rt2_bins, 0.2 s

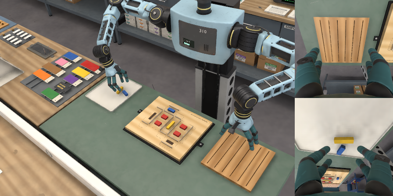R 320 -360 60, -5 36 -93, -99 -14 0, 63, tips 18 -40 132, 19 39 131, -19 39 131, -19 -40 131. L 414 355 152, 0 0 -100, -8 -100 1, 112, tips 18 66 131, 19 -66 131, -19 -66 131, -19 66 131. Base. Camera 1202 594 1124, -55 -48 -68, -58 81 -10

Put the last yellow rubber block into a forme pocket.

0 128 128 128 129 128 130 110 128 128 128 128 128 128 128 128 128 128 128 128 128 128 128 128 128 128 0 128 128 128 128 128 128 128 128 128 128 128 128 128 128 128
